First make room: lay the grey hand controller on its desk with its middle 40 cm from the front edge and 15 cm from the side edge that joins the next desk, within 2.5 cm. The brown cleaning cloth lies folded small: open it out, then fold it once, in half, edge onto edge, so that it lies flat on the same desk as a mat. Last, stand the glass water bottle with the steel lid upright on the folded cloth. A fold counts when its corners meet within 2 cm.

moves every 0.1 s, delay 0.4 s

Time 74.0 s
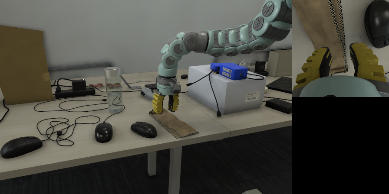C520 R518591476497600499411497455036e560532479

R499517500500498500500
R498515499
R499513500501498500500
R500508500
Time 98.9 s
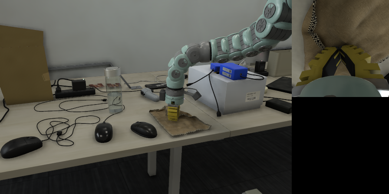C520 R528605487501600504474504404000e566538481

R501500505500500500540
R501500505500500500540
R501500504500500500540
R501501504500500500540
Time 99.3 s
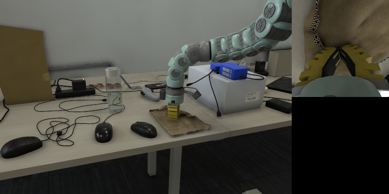C520 R528604489501600504474504403006e566538482

R501502504500500500540
R501503504500500500540
R501504504500500500532
R501504504
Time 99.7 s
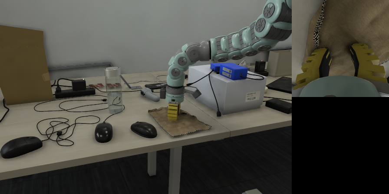C520 R528604491501600503474504403046e566537483

R501504505
R502505506
R502504505
R502503505
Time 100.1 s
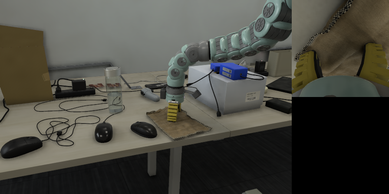C520 R529605492501600503474503404075e566538483

R503500509
R504496515
R504483514
R502471506
